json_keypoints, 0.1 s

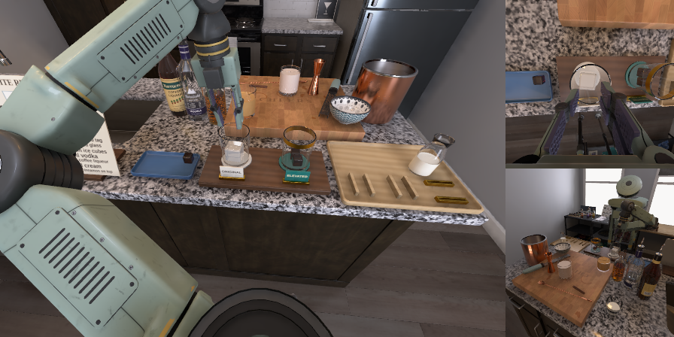R 670 103 163, 7 -11 -99, -1 -99 11, 36. Base. Head 5 45. Camera 237 7 427, 71 6 -71, 9 -100 0
{"arm": {"points": [661.3, 115.7, 282.2, 670.1, 130.8, 160.2, 669.3, 74.8, 166.2]}, "base": [0.0, 0.0, 0.000], "head": [0.088, 0.784]}

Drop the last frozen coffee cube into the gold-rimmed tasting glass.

{"arm": {"points": [664.1, 169.4, 277.7, 672.3, 185.9, 155.9, 671.3, 129.9, 161.2]}, "base": [0.0, -0.1, 0.000]}
